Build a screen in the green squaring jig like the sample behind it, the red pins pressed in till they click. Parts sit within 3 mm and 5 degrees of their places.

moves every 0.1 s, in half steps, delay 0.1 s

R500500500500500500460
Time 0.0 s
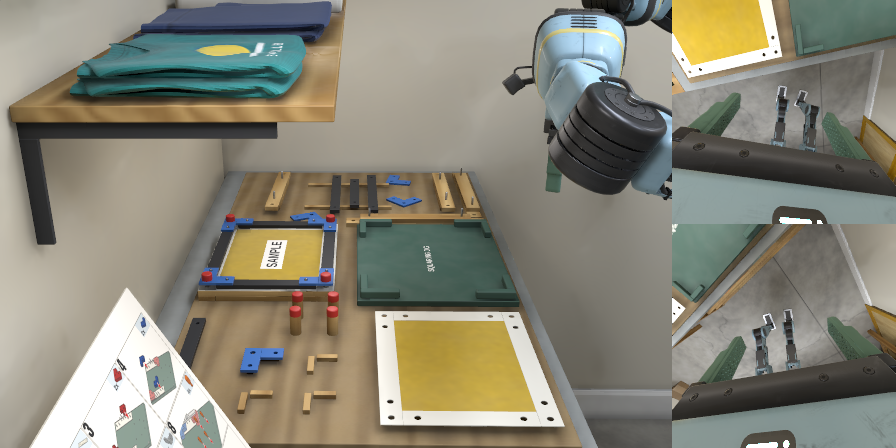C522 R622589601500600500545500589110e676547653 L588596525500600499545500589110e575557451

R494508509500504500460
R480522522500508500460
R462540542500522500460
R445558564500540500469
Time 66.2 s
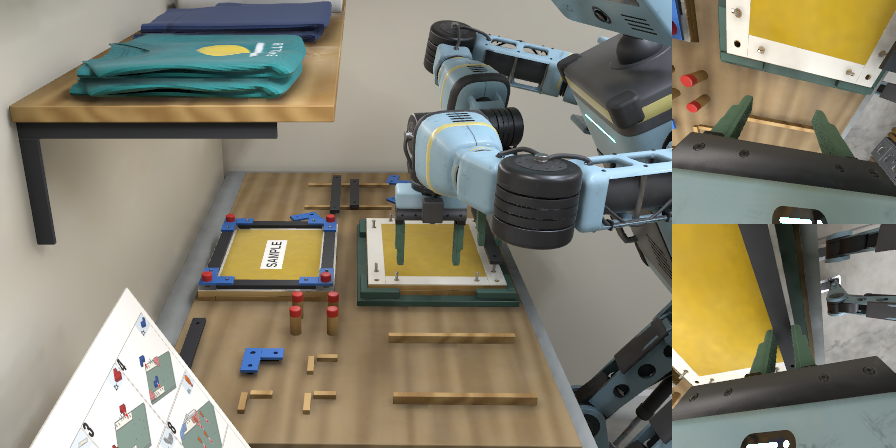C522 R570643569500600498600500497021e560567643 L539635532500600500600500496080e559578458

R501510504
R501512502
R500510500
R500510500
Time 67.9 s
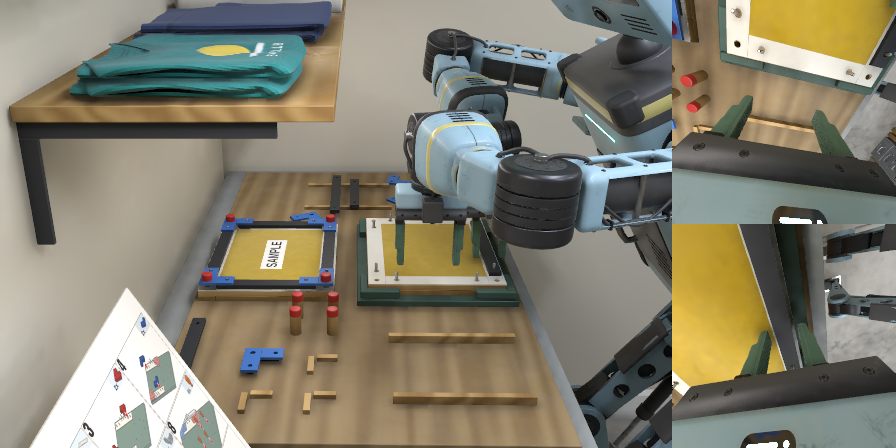C522 R570649570500600497600500497037e559571643 L539635532500600500600500496080e559578458

R500484502
R497464505
R483452529500498502500
R463450561e534468572
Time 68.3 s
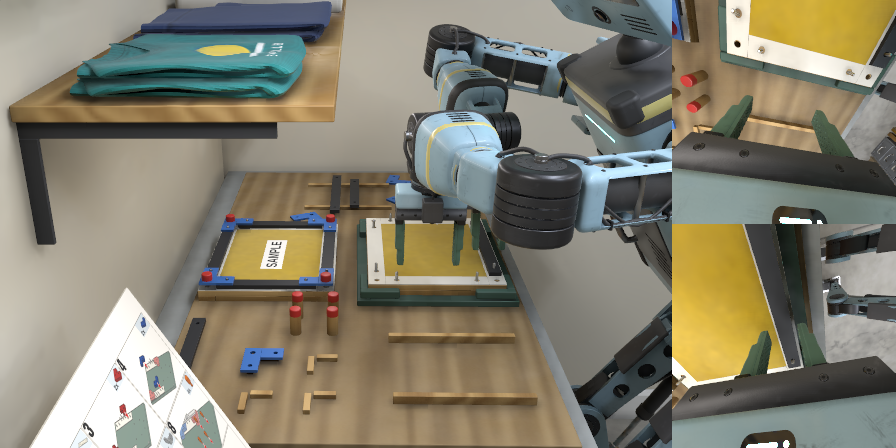C522 R570644571500600497600500497037e559569644 L539635532500600500600500496080e559578458

R446464588e547478596
R438486602e554498601
R435498608
R435502610504500501500
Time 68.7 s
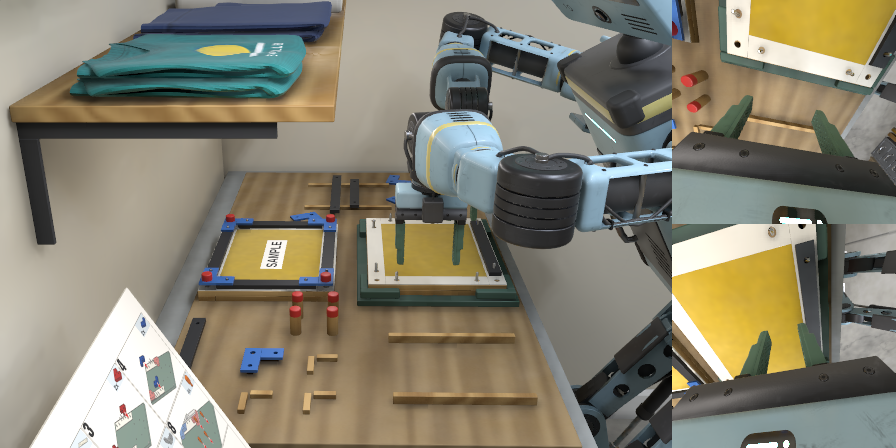C522 R556638593500600497600500498037e572566668 L539635532500600500600500496080e559578458

R433502609
R432500611e552512558
R434500612502500499500e547506546
R435500610
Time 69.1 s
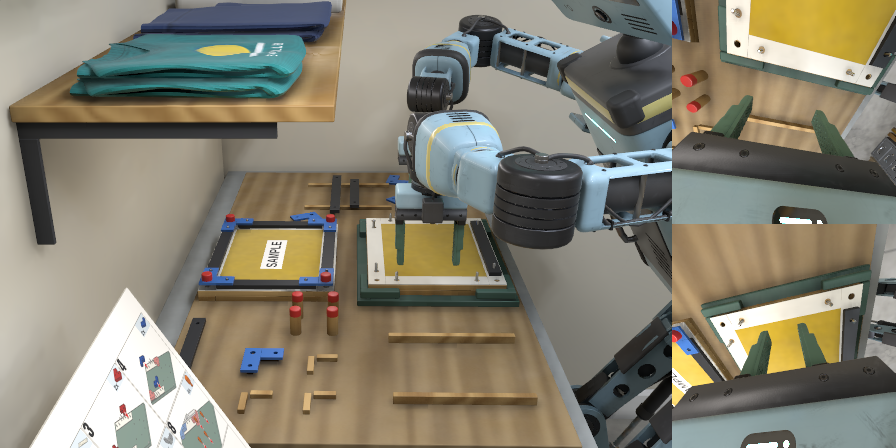C522 R544638615501600498600499497037e581568679 L539635532500600500600500496080e559578458

R435500610502500500500
R435500610
R435500610504500501500
R433502609e505502503
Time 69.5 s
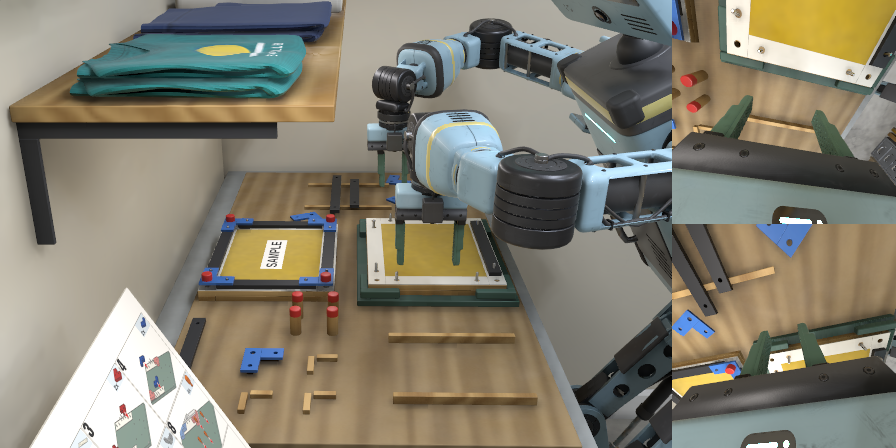C522 R530638639501600499600499497037e589571686 L539635532500600500600500496080e559578458

R433502607
R433500607
R446514590
R460528564501500502500
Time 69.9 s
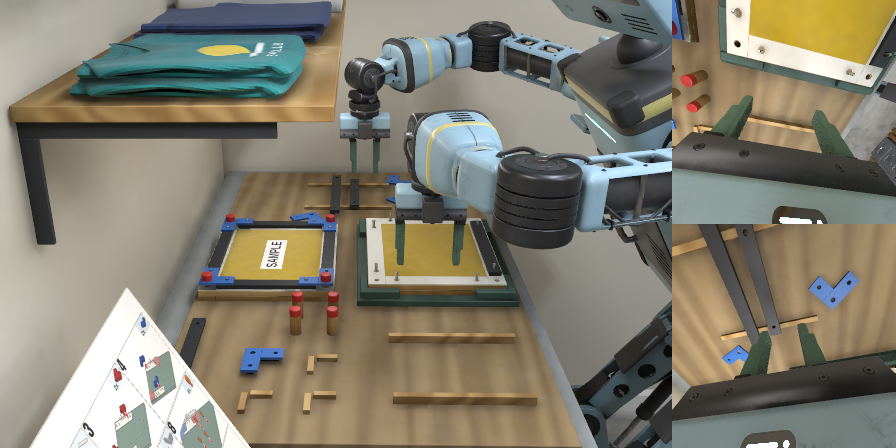C522 R516638663502600499600498497037e588573686 L539635532500600500600500496080e559578458

R475532535
R488526514
R498514501502500500500
R500506498
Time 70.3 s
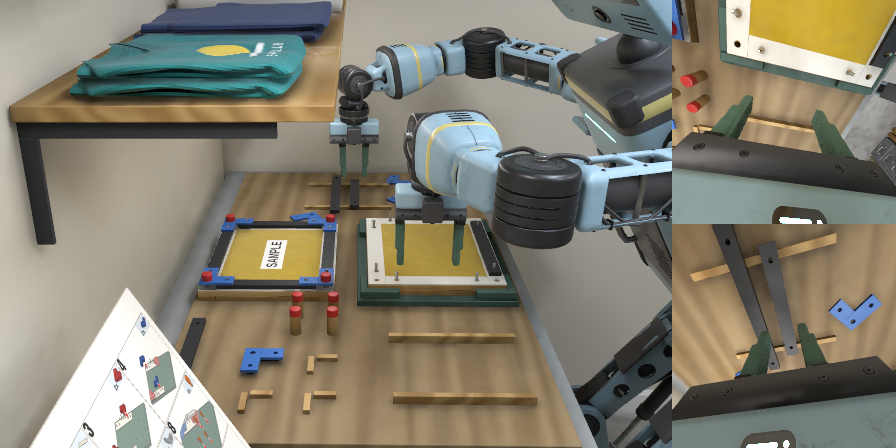C522 R512645670501600500600499497037e585576684 L539635532500600500600500496080e559578458

hold
hold
R500514500
R500532500
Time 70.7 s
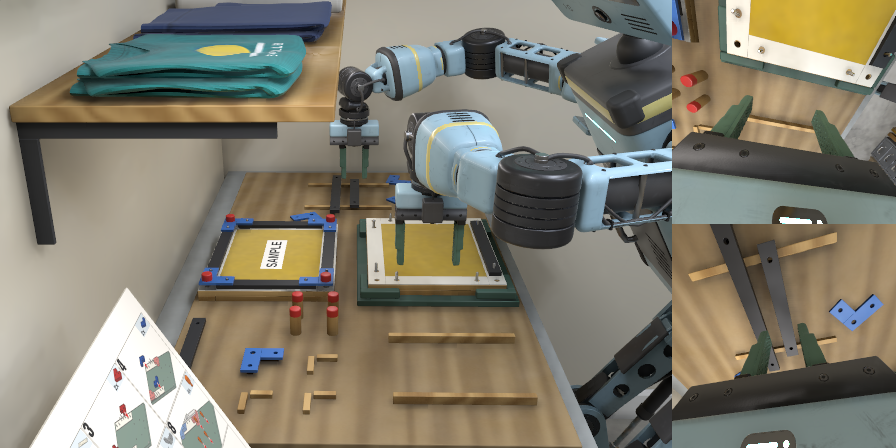C522 R512646670501600501600499497037e585577684 L539635532500600500600500496080e559578458

R500542500
R500544500500502502500
R502536500
R502524500
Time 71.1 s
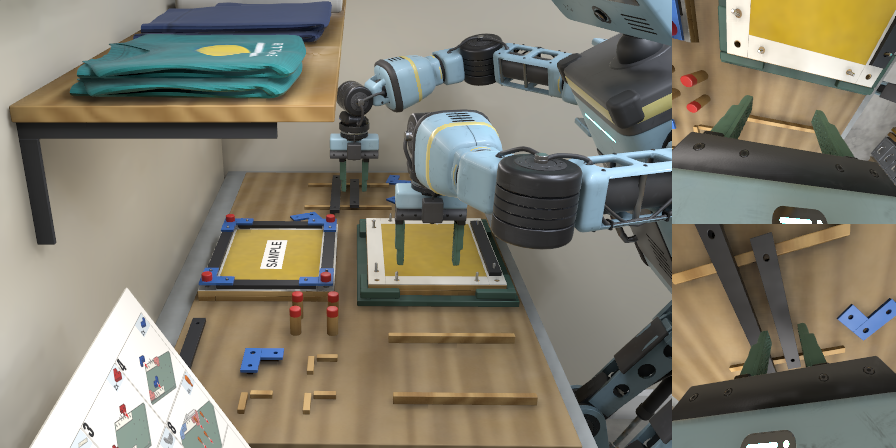C522 R512654670500600500600500496037e585580684 L539635532500600500600500496080e559578458

R500512500
Re499492498
hold
hold
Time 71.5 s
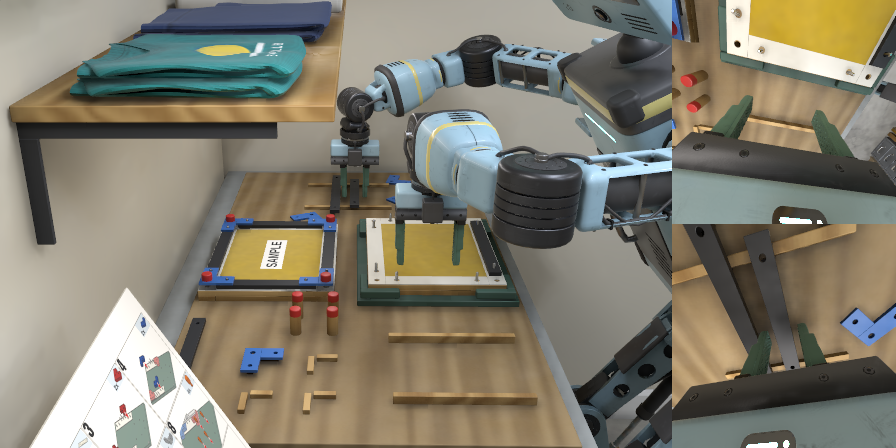C522 R512656670500600500600500496037e584580684 L539635532500600500600500496080e559578458

R500500500500500500463
hold
hold
hold
